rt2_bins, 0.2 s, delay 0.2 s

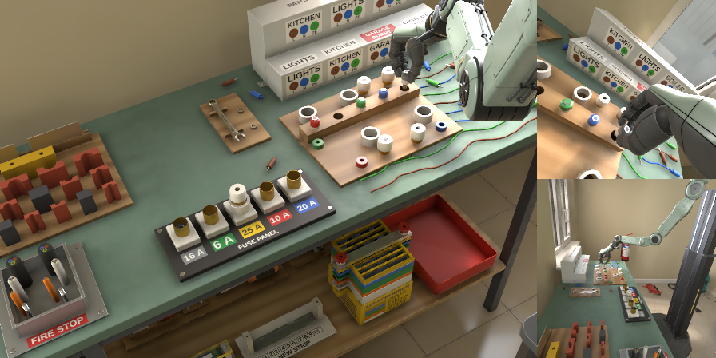R 654 -274 84, 0 0 -100, 100 -5 0, 14, tips 19 38 149, 31 71 150, 9 72 150, -13 49 71. Base. Camera -283 536 975, 64 -29 -71, -47 -88 -6

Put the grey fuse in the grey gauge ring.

0 128 128 129 128 128 128 255 128 129 128 128 127 128 128 128 128 128 128 127 128 128 128
